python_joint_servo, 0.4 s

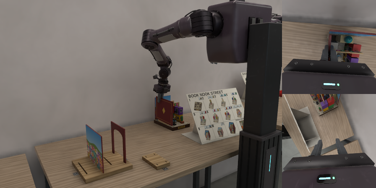R joints 127 78 -118 116 -78 19 61, 431 -298 433, 11 29 -95, 94 -35 0, 42. L joints 80 18 -112 74 -53 -16 -35, 573 79 178, 28 0 -96, -2 -100 0, 5. Torso joints 920. Base. Camera -694 1031 532, 83 -52 -19, -54 -84 -2
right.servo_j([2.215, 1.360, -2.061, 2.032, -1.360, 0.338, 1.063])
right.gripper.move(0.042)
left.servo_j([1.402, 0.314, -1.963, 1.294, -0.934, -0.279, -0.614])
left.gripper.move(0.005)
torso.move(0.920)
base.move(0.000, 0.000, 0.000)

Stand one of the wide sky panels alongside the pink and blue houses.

right.servo_j([2.215, 1.361, -2.061, 2.033, -1.361, 0.337, 1.063])
left.servo_j([1.378, 0.269, -1.964, 1.187, -0.940, -0.211, -0.655])
left.gripper.move(0.000)
